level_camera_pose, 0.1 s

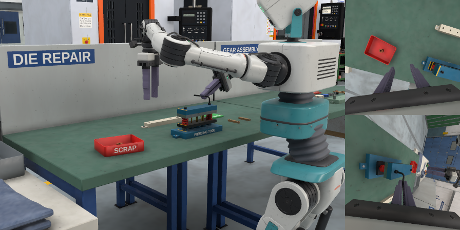R 147 292 1797, -64 50 -58, -37 -87 -33, 5. L -83 250 1531, 0 100 0, 41 0 91, 55. Base. Camera 448, 0 21 98, 100 -1 0
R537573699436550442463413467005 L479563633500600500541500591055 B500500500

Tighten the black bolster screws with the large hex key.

R538573700430550449460413471000
